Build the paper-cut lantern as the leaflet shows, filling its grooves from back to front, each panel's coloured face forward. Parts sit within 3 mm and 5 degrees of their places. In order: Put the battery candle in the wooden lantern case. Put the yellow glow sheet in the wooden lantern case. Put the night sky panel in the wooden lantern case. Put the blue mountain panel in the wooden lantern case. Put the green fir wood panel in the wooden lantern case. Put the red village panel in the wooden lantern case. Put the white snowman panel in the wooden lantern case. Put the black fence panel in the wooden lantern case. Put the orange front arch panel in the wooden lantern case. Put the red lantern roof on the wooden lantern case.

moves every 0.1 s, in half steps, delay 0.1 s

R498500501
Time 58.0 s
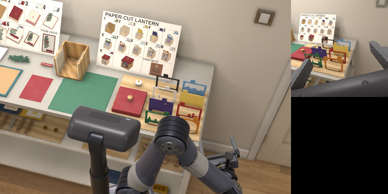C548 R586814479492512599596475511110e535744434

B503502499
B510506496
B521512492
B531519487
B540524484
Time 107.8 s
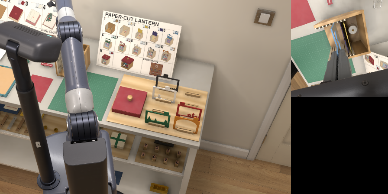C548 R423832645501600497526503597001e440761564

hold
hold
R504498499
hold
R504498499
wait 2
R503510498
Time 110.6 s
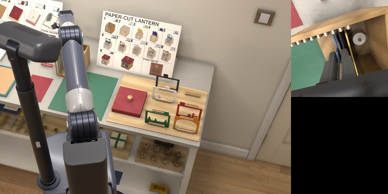C548 R424865644501600496526504597015e440771570

hold
hold
R502484499
R502458499
R516440491
R535436476
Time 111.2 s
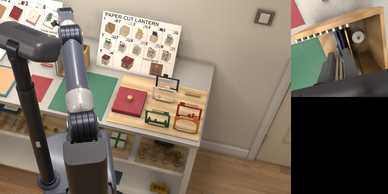C548 R424859644501600496526503597016e440769569

R559450458
R578476443
R587496436
R589502435500500500500
R589500435502500499500
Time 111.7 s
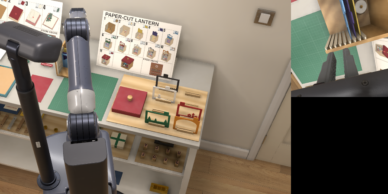C548 R442852631500600496526503597016e449753560

R588500433
R589500432
R590500434
R589500435
R588502433
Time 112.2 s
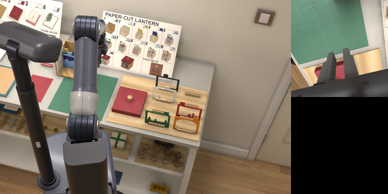C548 R466852612500600497525503597016e460741548

R588500433
R589500435502500499500
R587502436
R587502436
R587500436
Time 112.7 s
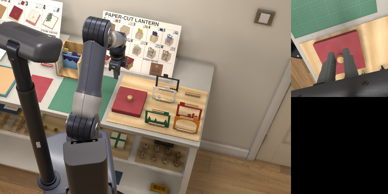C548 R489853594500600498525502597016e470734538

R587500436
R587500436
R587502436500498497500
R587502436
R586500435
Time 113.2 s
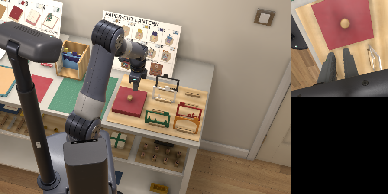C548 R513853576500600498524502597016e481732529

R587500436500500500500
R587502436
R587506439
R587510439
R576514445
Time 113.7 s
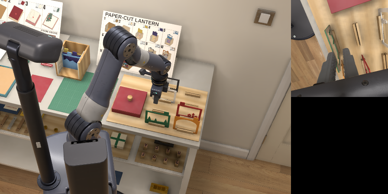C548 R536854558499600499524501597016e492732522

R559512458
R533508475
R514502489
R503500498500500497500
hold
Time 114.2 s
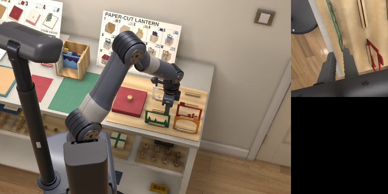C548 R547856549500600498524502597016e499735519

hold
R498516504
R496532505500498500500
R496536505
R497528502
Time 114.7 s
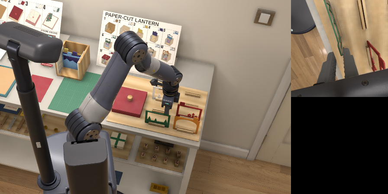C548 R547861550500600499523501597016e501736520

R497524500
R499520498
R500512500
hold
hold
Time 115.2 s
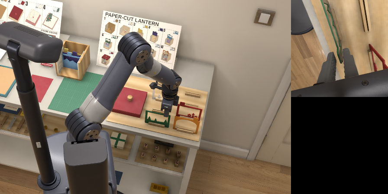C548 R546867550500600499523501597016e504739523

R499498498500500500484
hold
hold
hold
hold
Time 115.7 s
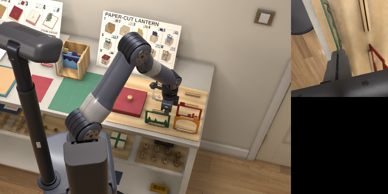C548 R546866550500600499523501597001e504739523

hold
hold
hold
R497500500
R496500501
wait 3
R496476501
R489448506
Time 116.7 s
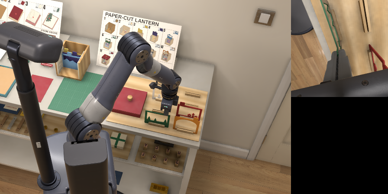C548 R546866551500600499523501597001e504739523

R469434521
R446432538
R432432549
R430434553
R428438554
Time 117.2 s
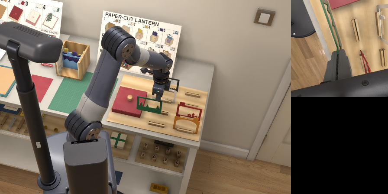C548 R534848560501600498524501597001e490731520

R425444557
R421452558
R418456560
R416466561
R417472563500500503500
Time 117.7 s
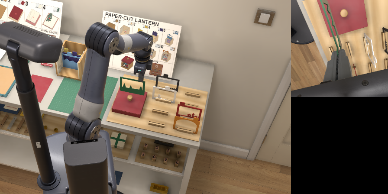C548 R513834577502600498524501597001e476726519

R414478565
R414486565
R414492565
R414496565
R413498564498502501500
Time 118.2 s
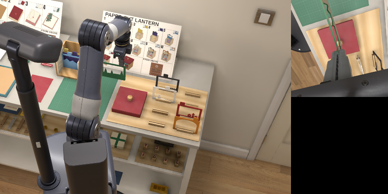C548 R490830595501600498524502597001e469727525

R413498564
R414498565
R414498565
R413500564
R413500564
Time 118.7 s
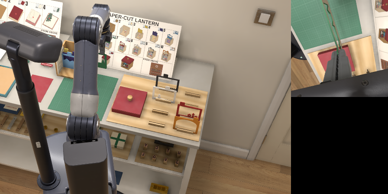C548 R467830614501600497525503597001e462733538

R414498565498500501500
R414498565
R413502564
R419504559
R435508550
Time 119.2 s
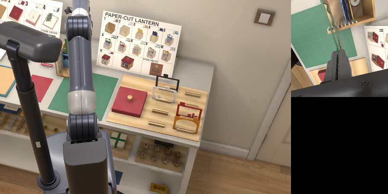C548 R443830633501600496525504597001e452745553

R454508535
R477504515
hold
hold
hold
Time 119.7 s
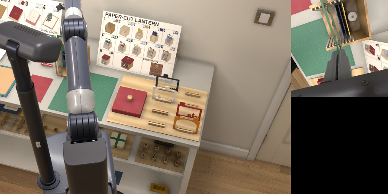C548 R435832640501600496525503597001e446753560

hold
hold
R503498498
R504498499
R504498499
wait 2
R502508496500502500500
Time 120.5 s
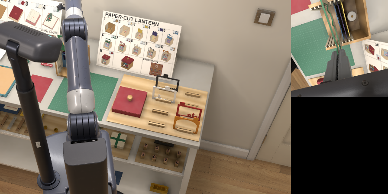C548 R435832640501600496525503597001e447753560

R504520495
R504524495
R502524496
R500532497
R502544496
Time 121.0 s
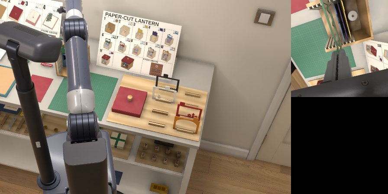C548 R436837639501600496526503597001e447754560

R502558496
R500568497
R499570496
R501570494
R502556496
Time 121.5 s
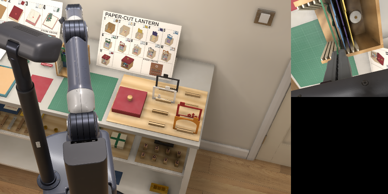C548 R435853639501600496526504597001e446759564

R500540497
R500526497
R500518497
R502508499
hold
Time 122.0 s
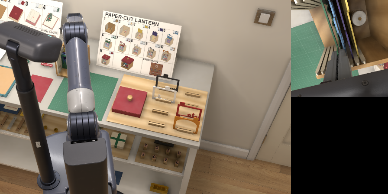C548 R435864638501600496526503597001e445763567

hold
R502500499500502500515
hold
hold
hold
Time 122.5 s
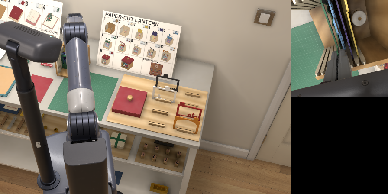C548 R435864638501600496526503596001e445764567

hold
hold
hold
hold
R502484499
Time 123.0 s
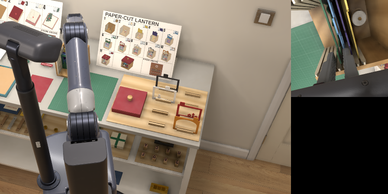C548 R435865638501600496526503596016e445764567

R502462499
R512442493
R534436482
R560450470500498500500
R581474458
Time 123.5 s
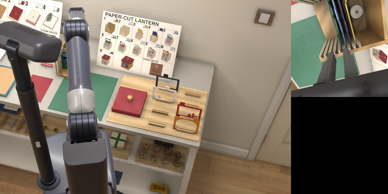C548 R440853636501600496526503596016e447757563

R592496453
R594502451502500499500
R594502451
R594500449
R595500450500500500500
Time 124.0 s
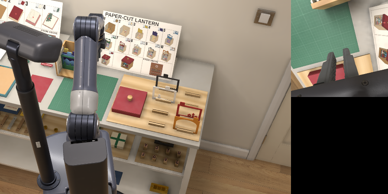C548 R465852623501600497525502597016e459746554

R592500450
R591502451
R595500450
R594500451502498499500
R595502450
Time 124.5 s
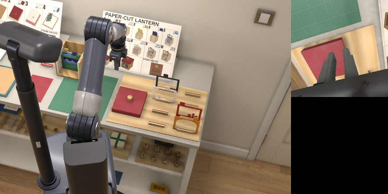C548 R490852609501600497525503597016e471741547

R592502450
R591500451
R594500451
R595502450
R592502453
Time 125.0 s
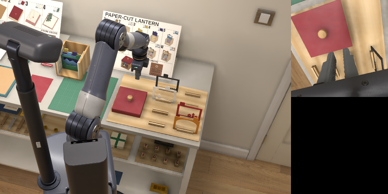C548 R515853595500600498524502597016e483738540

R594502451502500499500
R594502451
R592502450
R592502453
R594502451500498500500
